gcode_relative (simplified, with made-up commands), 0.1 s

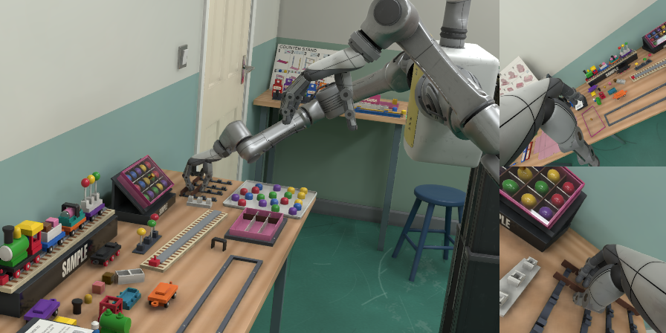R 751 -388 25, 6 -1 -100, 99 -10 6, 18, tips 16 34 134, 25 67 135, 7 68 135, -11 43 71. L 349 541 506, 0 0 -100, -100 0 0, 104, tips 9 10 133, 25 -112 135, 6 -113 135, -11 -113 131. Base. Camera 324 1904 802, 11 -95 -28, -99 -13 8

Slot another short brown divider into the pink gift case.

T1 G91 G1 X0.0 Y0.0 Z0.0 A0.0 B0.0 C0.0 S10.1
T1 M100 (thumb) 0.5 1.0 0.0
T1 M100 (index) 0.0 -1.2 0.0
T1 M100 (middle) 0.5 -1.0 0.0
T2 G91 G1 X0.4 Y-0.1 Z-0.1
